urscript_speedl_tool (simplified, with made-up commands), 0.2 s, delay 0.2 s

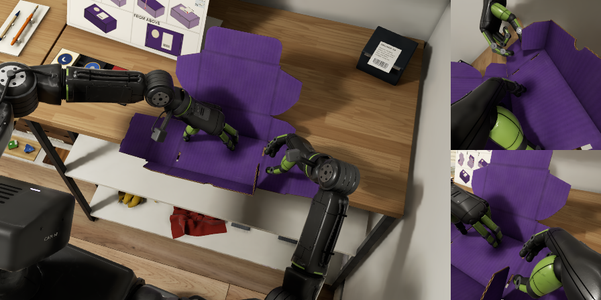R 116 1014 545, -59 81 6, 9 0 100, 30, tips 15 24 124, 23 70 125, 6 69 125, -10 40 66, -22 39 60. L -32 1052 621, 4 100 6, -99 2 16, 96, tips 15 11 122, 24 -106 124, 7 -106 125, -10 -40 66, -21 -39 60. Base. Camera 1068, 1 87 49, 100 -1 0

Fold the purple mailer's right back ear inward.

right: speedl(in_tool([-0.148, 0.088, -0.070, 0.00, 0.00, 0.00]), a=5)
right: rq_move(159)
right: set_thumb([0.000, 0.000, 0.000])
right: set_index([0.000, 0.000, 0.000])
right: set_middle([0.000, 0.000, 0.000])
right: set_ring([0.000, 0.000, 0.000])
right: set_little([0.000, 0.000, 0.000])
left: speedl(in_tool([0.000, 0.000, 0.000, 0.00, 0.00, 0.00]), a=5)
left: rq_move(0)
left: set_thumb([0.000, 0.000, 0.000])
left: set_index([0.000, 0.000, 0.000])
left: set_middle([0.001, -0.006, 0.000])
left: set_ring([0.000, 0.000, 0.000])
left: set_little([0.000, 0.000, 0.000])
set_base([0.000, 0.000, 0.00])
